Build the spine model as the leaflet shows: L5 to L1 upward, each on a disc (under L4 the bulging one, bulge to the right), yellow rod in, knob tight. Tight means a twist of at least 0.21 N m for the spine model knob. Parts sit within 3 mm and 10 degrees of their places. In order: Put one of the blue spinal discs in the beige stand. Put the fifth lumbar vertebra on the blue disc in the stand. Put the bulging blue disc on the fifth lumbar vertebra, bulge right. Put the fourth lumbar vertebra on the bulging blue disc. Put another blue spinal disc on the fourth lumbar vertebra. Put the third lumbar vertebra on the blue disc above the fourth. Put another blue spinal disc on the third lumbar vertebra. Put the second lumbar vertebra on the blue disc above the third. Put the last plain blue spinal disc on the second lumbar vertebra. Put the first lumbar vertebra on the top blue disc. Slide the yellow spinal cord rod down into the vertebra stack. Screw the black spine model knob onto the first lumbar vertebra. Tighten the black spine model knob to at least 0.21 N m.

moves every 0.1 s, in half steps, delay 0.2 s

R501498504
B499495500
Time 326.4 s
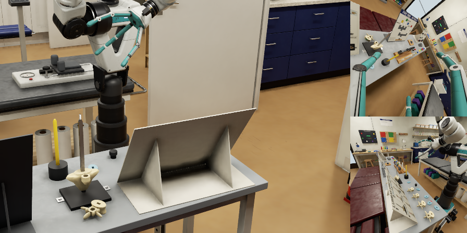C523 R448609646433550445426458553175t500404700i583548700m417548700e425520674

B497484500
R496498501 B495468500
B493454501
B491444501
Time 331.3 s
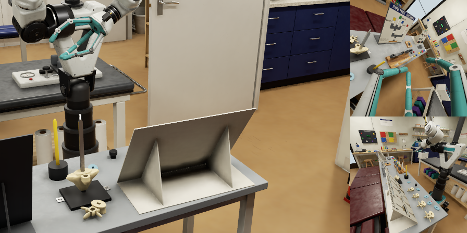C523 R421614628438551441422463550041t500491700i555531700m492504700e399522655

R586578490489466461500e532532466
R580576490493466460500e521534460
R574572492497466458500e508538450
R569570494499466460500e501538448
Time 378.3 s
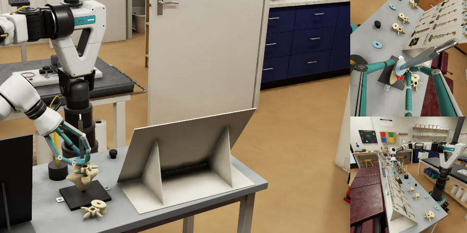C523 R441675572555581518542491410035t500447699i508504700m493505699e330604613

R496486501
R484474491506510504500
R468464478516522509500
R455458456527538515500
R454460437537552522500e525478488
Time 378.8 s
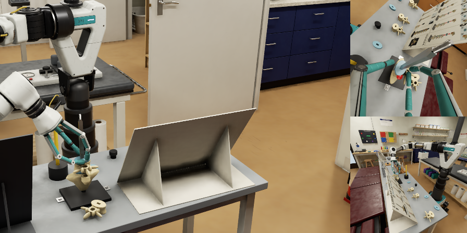C523 R440673571555582518540493409035t500447699i508504700m493505699e329604613

R473464425542562524500
R498468423543566528500
R529470437541570529500
R554472451540572530500
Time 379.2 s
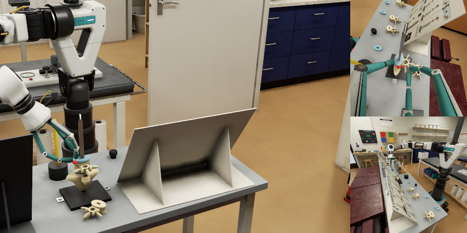C523 R433669563552583519518511402035t500447699i508504700m493505699e332601612

R571478468540574530500
R581486477538574530500
R581502481538576530500
R579516482536576531500e614492483
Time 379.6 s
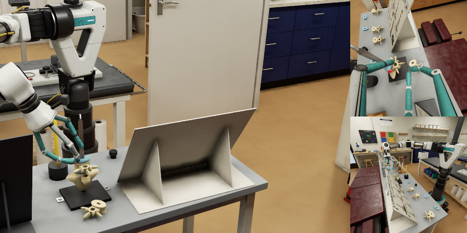C523 R439665554546586520478533408035t500447699i508504700m493505699e346597607

R569534479533578530500
R562548478531578531500
R553564475529580529500
R545580474529580529500
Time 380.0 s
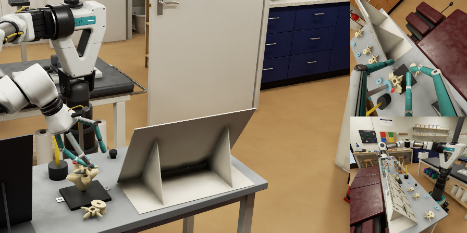C523 R451667550540589521439543434035t500447699i508504700m493505699e363596604

R536592477526576528500
R526600483521570526500
R515590494514550518500
R506572504506530510500
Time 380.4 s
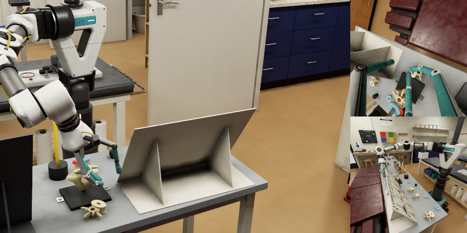C523 R458679546534592520412538473035t500447699i508504700m493505699e380601603

R501544508
hold
hold
hold
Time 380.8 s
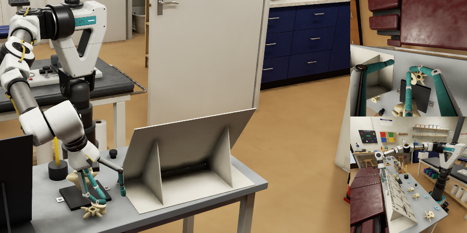C523 R460692544530593519405532496035t500447699i508504700m493505699e386609604

hold
Rt500511500m495503500
Rt500508501m494503501
Rm490505503
Rt500505502m490506503
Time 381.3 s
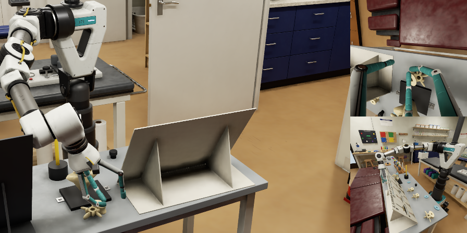C523 R460693545530593519405532496034t500449700i508504700m492505699e386609604

Rt500506501m490506503
Rt500507501m490506502
Rt500508500m491505501
Rt500508500m492504501
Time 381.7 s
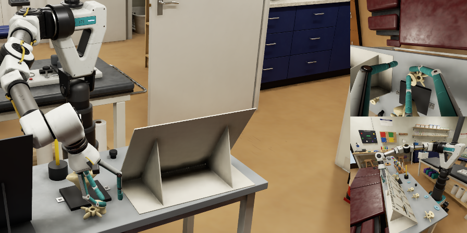C523 R460693545530593519405532496036t500459701i508504700m480512702e386609604

Rt500508500m492504500
Rt500508500m493504500
Rt500508500m493504500
Rt500508500m493504500
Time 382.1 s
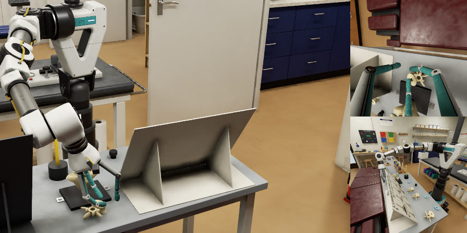C523 R460693545530593519405532496038t500468701i508504700m469518704e386609604

Rt500508499m493504499
Rt500508499m494504499
Rt500508499m494504499
Rt500507499m493504499
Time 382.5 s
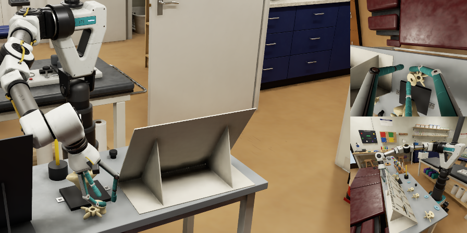C523 R460693545530593519405532496038t500480701i508504700m460523703e386609604

R498496505t500507499m493504499
Rm493504499
Rm493504499
Rt500501500m493504498
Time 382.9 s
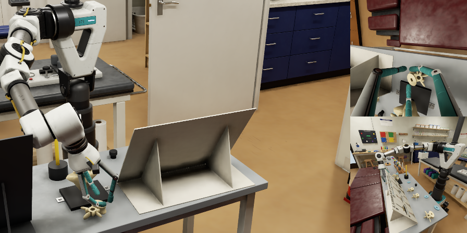C523 R460693545530593519405532496037t500488700i508504700m453527702e386609604

Rm494503498
Rm495503499
hold
Rm499501500
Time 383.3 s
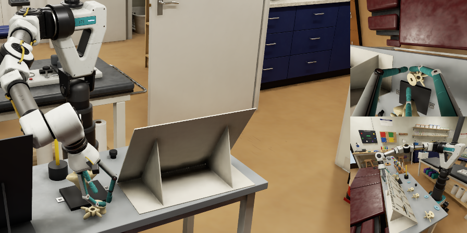C523 R460693545530593519405532496042t500491700i508504700m444532700e386609604

R499500509499496503500
R500504515494486507500
R501510523492476512500
R500518528488470513500
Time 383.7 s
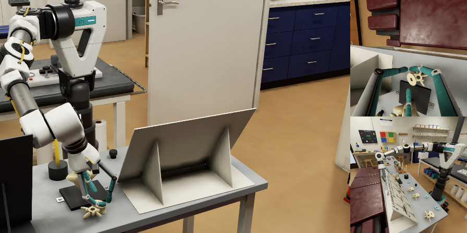C523 R460693545530594519405531495044t500491700i508504700m442534700e386609604

R500524528490472513500
R499530524491478510500
R498532522494486507500
R497530519
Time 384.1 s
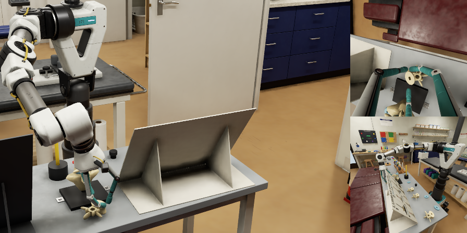C523 R459697548521596518405524480044t500491700i508504700m442534700e388608604

R496526517
R496520512
R499514509
hold
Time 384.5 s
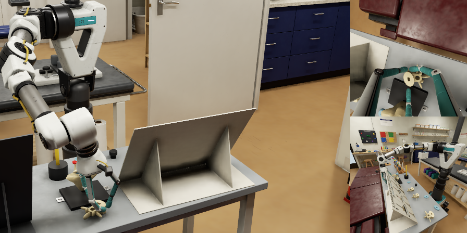C523 R459702550518597517406522475044t500491700i508504700m442534700e387608604

hold
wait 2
Rt500502500i498499500m513492501
hold
Rt500502500m513492500
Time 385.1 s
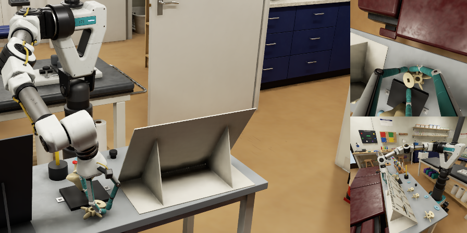C523 R459703551518597517406522475044t500491700i508504700m442534700e387609604

Rm509495499
Rt500503499m510494499
Rt500504499i498500499
Rt500505499i496500499
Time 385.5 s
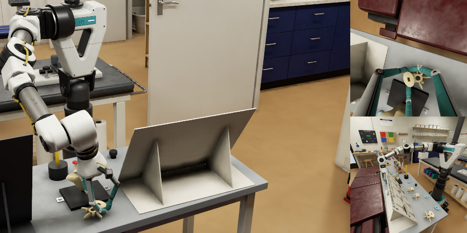C523 R459703551518597517406522475034t500492700i507503700m453527700e387609604

Rt500506498i495500498
Rt500507498i494500498
hold
hold
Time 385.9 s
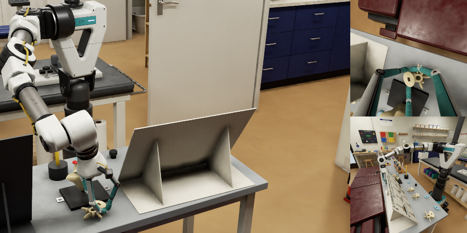C523 R459703551518597517406522475033t500493700i506503700m453527700e387609604

R498488501
R497476497
R494454496500494500500
R490434495500488500500
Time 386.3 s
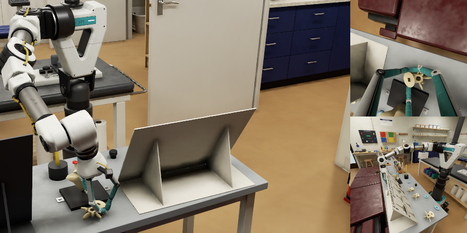C523 R459703551518597517406522475032t500495699i506505700m453528700e387609604

R477410501500476500500
R463392504501466502500
R450382505501456502500e486444501
R443382503501452502500e490444502
